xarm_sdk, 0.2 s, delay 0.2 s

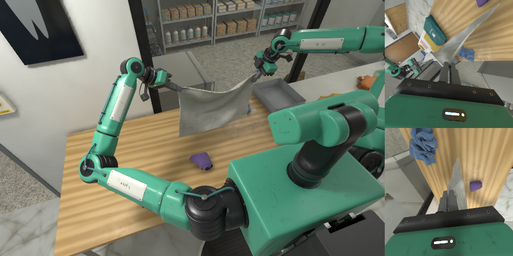R 590 -185 427, 24 24 -94, -97 3 -24, 3. L 583 188 467, -1 -77 -63, 70 45 -55, 5. Base. Camera -103 331 990, 64 -19 -74, -31 -95 -2
right.set_servo_cartesian([589.6, -185.1, 427.2, -165.8, 14.0, -88.0])
right.set_gripper_position(26)
left.set_servo_cartesian([583.0, 188.2, 466.9, -138.9, 32.8, 147.6])
left.set_gripper_position(40)
base.move(0.0, 0.0, 0.0)

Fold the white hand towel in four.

right.set_servo_cartesian([589.5, -186.2, 427.1, -165.8, 14.1, -88.0])
right.set_gripper_position(28)
left.set_servo_cartesian([582.9, 187.1, 467.2, -139.0, 32.8, 147.6])
left.set_gripper_position(53)
base.move(0.0, 40.9, 0.0)
